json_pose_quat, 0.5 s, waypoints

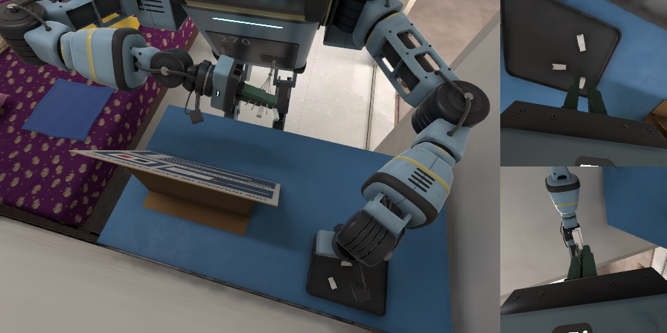R 387 95 280, 4 98 -20, -2 -20 -98, 1. L 622 300 52, 0 0 -100, 5 -100 0, 16. Base. Camera 738 126 699, -42 -9 -90, -21 98 0
{"right": {"position": [0.387, 0.095, 0.280], "rotation": [0.631, -0.775, 0.020, -0.011], "gripper": 0.001}, "left": {"position": [0.622, 0.300, 0.052], "rotation": [0.002, -1.000, -0.025, -0.003], "gripper": 0.016}, "base": [0.000, 0.000, 0.000]}

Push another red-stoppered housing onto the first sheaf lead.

{"right": {"position": [0.386, 0.095, 0.280], "gripper": 0.000}, "left": {"position": [0.621, 0.299, 0.040], "rotation": [0.002, -1.000, -0.025, -0.004]}}
